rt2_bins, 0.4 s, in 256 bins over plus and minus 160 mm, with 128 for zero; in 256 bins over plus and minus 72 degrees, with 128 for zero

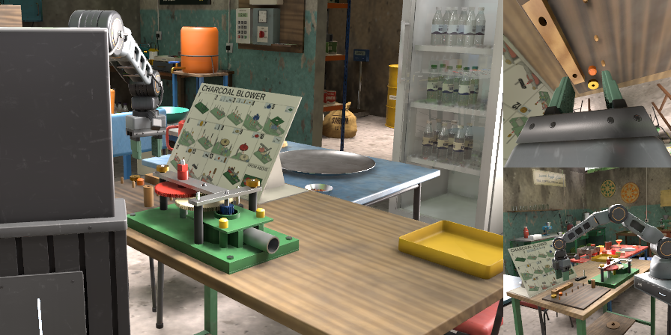R 579 -204 105, -1 0 -100, -37 93 1, 47. Base. Camera -1087 -109 474, 95 -22 -24, -22 -97 1

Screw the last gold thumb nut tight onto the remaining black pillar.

0 173 150 108 128 128 138 128 128 128 128
